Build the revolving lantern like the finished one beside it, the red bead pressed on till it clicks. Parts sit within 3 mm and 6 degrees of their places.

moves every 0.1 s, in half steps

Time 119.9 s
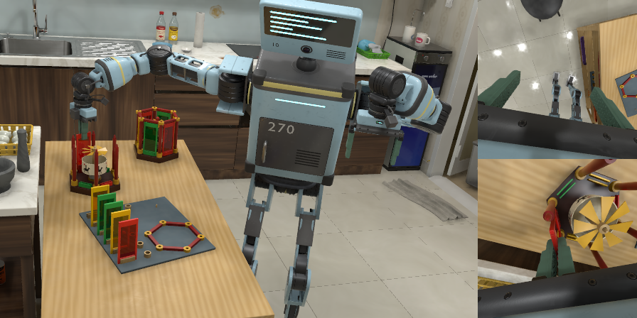C524 R377716745500600499572499431005e442642780 L606646592500600500401500516110e659624638

R500492500
R498498502
R498502502
R500506500
R500508498
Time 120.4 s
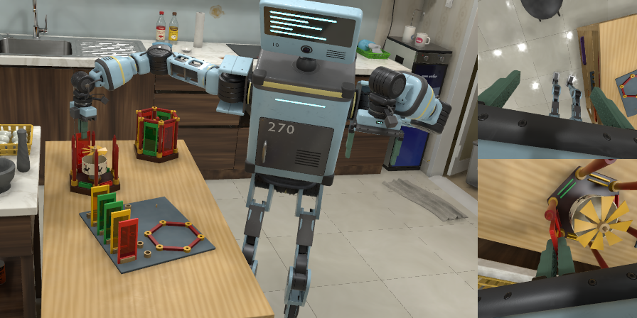C524 R377716745500600499572499431005e442642780 L606646592500600500401500516110e659624638

R500510500
R500510500
R500510500
R500512500
R500512500
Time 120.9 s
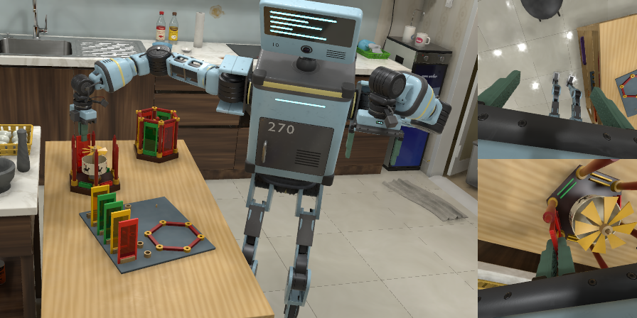C524 R377719745500600499572499431005e442642779 L606646592500600500401500516110e659624638

R500510500
R500510500
hold
hold
R500500500
hold
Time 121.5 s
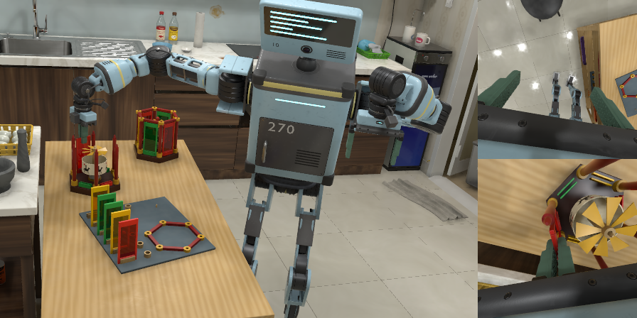C524 R377720745500600499572499431005e441643779 L606646592500600500401500516110e659624638

hold
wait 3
R500500500500500500510
R500500500500500500507
hold
hold
